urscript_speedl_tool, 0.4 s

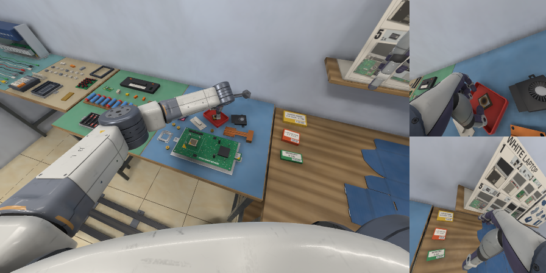R 416 197 325, 0 100 0, 73 0 68, 96, tips 15 -12 123, 21 106 124, 4 106 125, -13 107 122, -28 104 102. L 57 528 528, 0 100 1, 18 1 -98, 22, tips 16 -21 107, 17 -73 107, 6 -44 74, -10 -40 66, -21 -39 59. Base. Head -5 54. Camera 564, 0 81 59, 100 0 0

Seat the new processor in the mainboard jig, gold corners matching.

speedl(in_tool([0.000, 0.000, 0.000, 0.00, 0.00, 0.00]), a=5) # right
rq_move(0) # right
set_thumb([0.000, 0.000, 0.000]) # right
set_index([0.000, 0.000, 0.000]) # right
set_middle([0.000, 0.000, 0.000]) # right
set_ring([0.000, 0.000, 0.000]) # right
set_little([0.000, 0.000, 0.000]) # right
speedl(in_tool([0.000, 0.000, -0.040, 0.00, 0.00, 0.00]), a=5) # left
rq_move(196) # left
set_thumb([0.000, 0.000, 0.000]) # left
set_index([0.000, 0.000, 0.000]) # left
set_middle([0.000, 0.000, 0.000]) # left
set_ring([0.000, 0.000, 0.000]) # left
set_little([0.000, 0.000, 0.000]) # left
set_base([0.000, 0.000, 0.000])
set_head([0.00, 0.00])
